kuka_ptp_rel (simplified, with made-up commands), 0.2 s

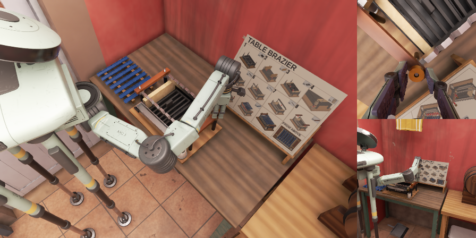R joints 71 104 -76 96 106 -102 -122, 695 -177 169, 0 0 -100, 48 88 0, 34. Torso joints 618. Base. Camera 281 -621 1022, 25 48 -84, 89 -46 0

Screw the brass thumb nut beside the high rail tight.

PTP_REL {A1 0.04, A2 -0.06, A3 -0.02, A4 -0.01, A5 0.01, A6 0.10, A7 0.79}
